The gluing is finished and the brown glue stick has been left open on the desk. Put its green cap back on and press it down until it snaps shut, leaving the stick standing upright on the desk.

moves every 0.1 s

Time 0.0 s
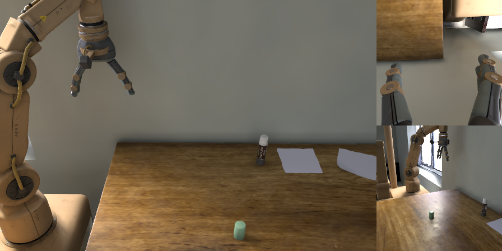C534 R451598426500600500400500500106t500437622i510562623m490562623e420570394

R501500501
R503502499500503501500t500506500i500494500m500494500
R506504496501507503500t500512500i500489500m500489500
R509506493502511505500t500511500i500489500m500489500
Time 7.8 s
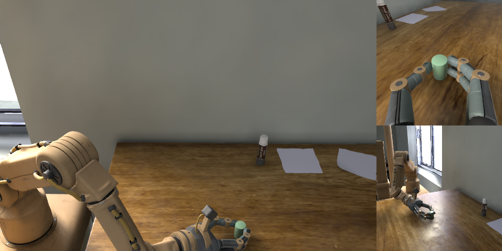C534 R526651372583526550552500415020t500483622i510517623m490518623e452594360

hold
hold
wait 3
R502493505
R503484510
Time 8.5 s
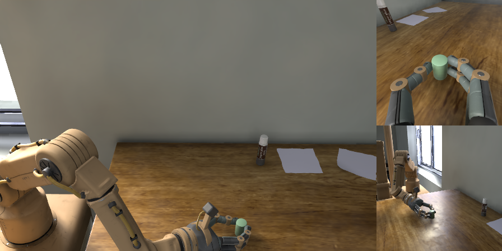C534 R527649373583526550552500415019t500484622i510517623m490518623e451593361

R506474519
R509467527500499501500
R512467533
R513470537500498500500
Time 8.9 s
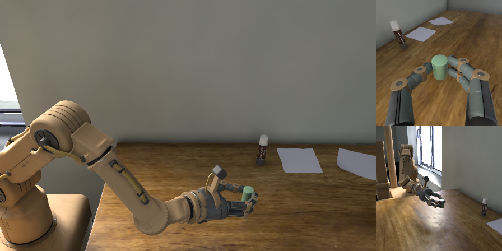C534 R531635386582527551553500415019t500484622i510517623m490518623e448585369

R514473539
R514475540500498500500
R514477541
R515480542500499500500
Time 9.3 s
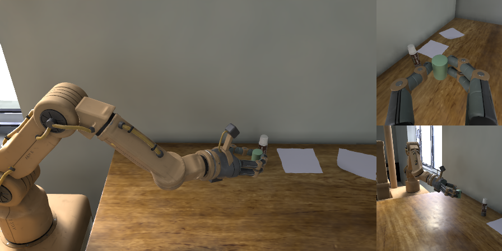C534 R537624403580528553555500416019t500484622i510517623m490518623e447581378

R515483544
R515485545500498500500
R516488545
R516492544
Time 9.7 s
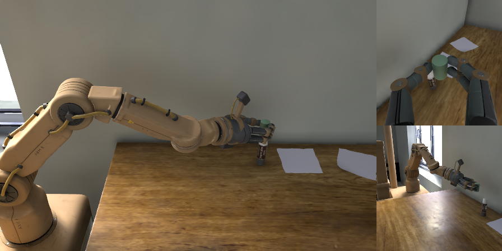C534 R544618423579528554556501417019t500484622i510517623m490518623e449583387

R512496536
R509498526
R505499514
hold
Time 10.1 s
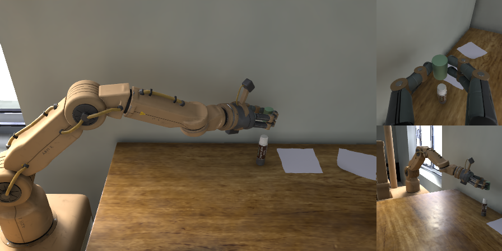C534 R548617432579528554556500417019t500484622i510517623m490518623e452587392

R500501501
hold
hold
R499508499499500499500
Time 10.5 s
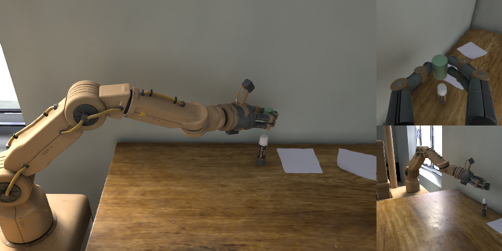C534 R548617432579528554556501417019t500484622i510517623m490518623e452587392

R498517498498500499500
R499520499
R499519500499500500500
R499515501
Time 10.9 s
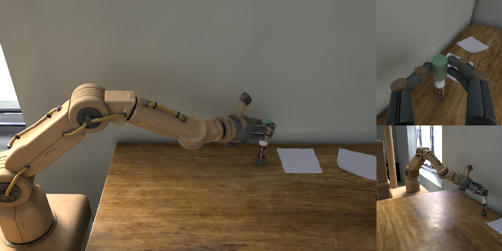C534 R547626431579528554556498417019t500484622i510517623m490518623e454589392

R500509501
R500507501
R499506501
R499506501
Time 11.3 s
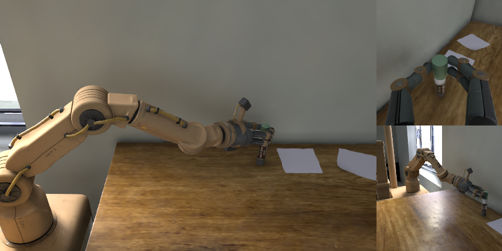C534 R547629431579528554556498417019t500484622i510517623m490518623e455590392

R500506501
R500506501t500504499i500495499m500495499
R500506501
R500506501
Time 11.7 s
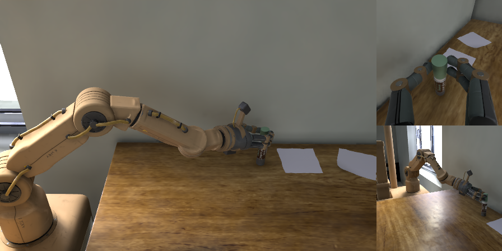C534 R547631431579528554556498417019t500483622i510517623m490517623e455591392

R500506501
hold
hold
hold
R499502502t500512496i500491497m500492497
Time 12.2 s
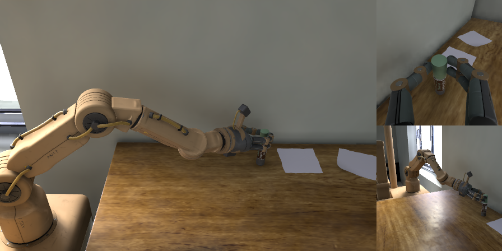C534 R547633431579528554556498417019t500483623i510517623m490517623e456592392

R500504502t500521490i500484493m500485494
R500504502t500528484i500478490m500479490
R500505502i500478490
R501506502t500527485m500479491
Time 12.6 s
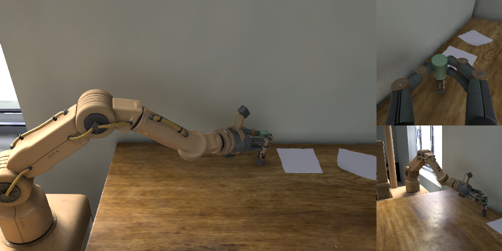C534 R547634432580528554556498417016t500485622i510516623m490516622e456592393

R501507502i500477489
R501508502
R502508502
R502508502
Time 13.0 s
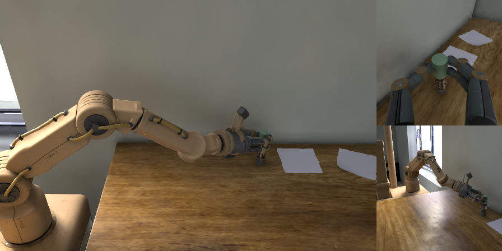C534 R547635432580527554557498418016t500486622i510516623m490516622e457593393

R502507502
R502504502
R501502501
R501502501
